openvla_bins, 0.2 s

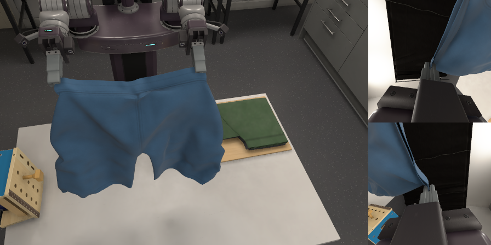R -314 -103 718, 14 94 -32, 11 -34 -94, 3. L 41 -138 772, 11 94 -32, -9 33 94, 4. Base. Camera 1139, 5 -60 -80

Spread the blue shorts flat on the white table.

127 104 114 114 129 126 14 127 104 113 114 129 126 17 126 128 128
